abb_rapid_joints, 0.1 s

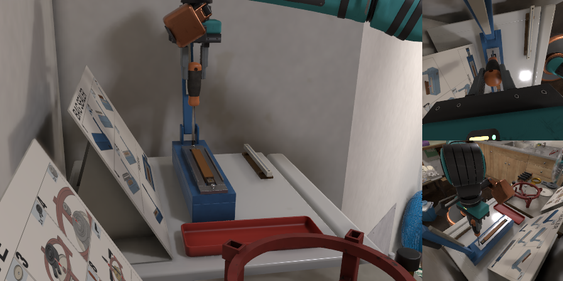R joints 36 14 68 -2 97 -122, 648 -435 250, 0 -4 -100, -100 8 0, 31. Camera 975 570 429, -33 -89 -31, -94 34 2
MoveAbsJ [36.0,13.8,68.2,-1.9,96.6,-121.7], vmax, fine, tool0;
g_MoveTo 30.9;

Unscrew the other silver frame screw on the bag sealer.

MoveAbsJ [35.9,14.0,68.1,-1.7,96.7,-158.6], vmax, fine, tool0;
g_MoveTo 21.6;
